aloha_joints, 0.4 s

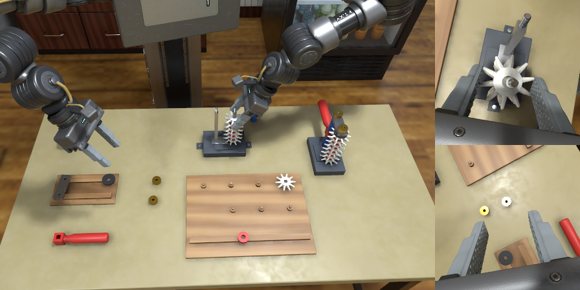R joints 109 60 -105 125 -56 6 -83, 485 -262 999, 25 43 -87, 87 -50 0, 47. L joints 98 33 -114 127 -41 1 -104, 380 87 898, -14 -48 -87, -97 26 1, 56. Torso joints 707. Base. Camera 1020 -176 1672, -57 19 -80, 29 96 2
[1.709, 0.580, -1.985, 2.225, -0.723, 0.026, -1.821, 0.51, 1.910, 1.055, -1.830, 2.176, -0.983, 0.111, -1.445, 0.43, 0.707, 0.000, 0.000, 0.000]

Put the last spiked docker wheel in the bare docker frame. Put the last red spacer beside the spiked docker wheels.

[1.703, 0.581, -1.986, 2.228, -0.721, 0.007, -1.828, 0.64, 1.910, 1.055, -1.830, 2.175, -0.983, 0.112, -1.445, 0.43, 0.707, 0.000, 0.000, 0.000]
